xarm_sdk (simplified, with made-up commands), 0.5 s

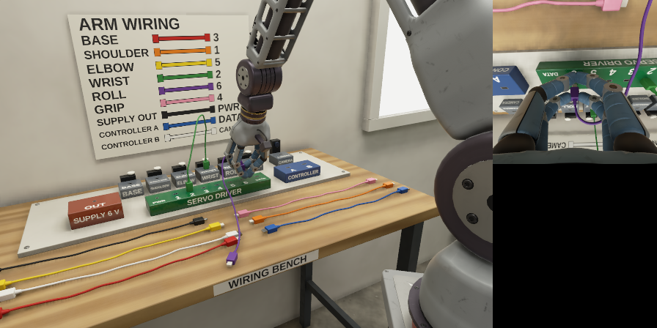R 690 -426 78, 22 -25 -94, 77 64 1, 0, tips 18 -3 145, 18 6 146, -18 12 145, -18 -13 145. Camera 481 345 376, 24 -91 -34, -97 -24 -4
arm.set_servo_cartesian([690.4, -426.2, 78.4, 179.5, 19.7, 129.9])
arm.set_gripper_position(0)
arm.move_thumb(18.4, -2.8, 145.2)
arm.move_index(18.4, 6.3, 145.5)
arm.move_middle(-18.4, 12.0, 145.4)
arm.move_ring(-18.4, -13.2, 145.3)

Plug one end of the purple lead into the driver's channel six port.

arm.set_servo_cartesian([692.4, -428.2, 76.3, 179.4, 19.9, 129.9])
arm.move_thumb(18.4, 23.9, 127.1)
arm.move_index(18.4, -31.4, 117.1)
arm.move_middle(-18.4, -27.2, 118.9)
arm.move_ring(-18.4, 25.9, 119.7)
